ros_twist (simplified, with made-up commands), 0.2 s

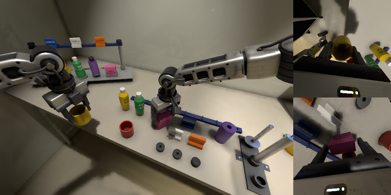R 462 -80 61, 0 -1 -100, -47 88 -1, 92. L 407 248 150, 0 0 -100, 87 -50 0, 59. Base. Head 0 42. Camera 124 0 485, 74 0 -67, 0 -100 0

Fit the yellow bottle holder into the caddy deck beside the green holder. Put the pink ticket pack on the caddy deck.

right_twist: {linear: {x: 0.000, y: 0.000, z: -0.030}, angular: {x: 0.00, y: 0.00, z: 0.00}}
right_gripper: {position: 0.092}
left_twist: {linear: {x: 0.000, y: 0.000, z: 0.000}, angular: {x: 0.00, y: 0.00, z: 0.00}}
left_gripper: {position: 0.054}
cmd_vel: {linear: {x: 0.000, y: 0.000}, angular: {z: 0.00}}
head: {pan: 0.00, tilt: 0.00}
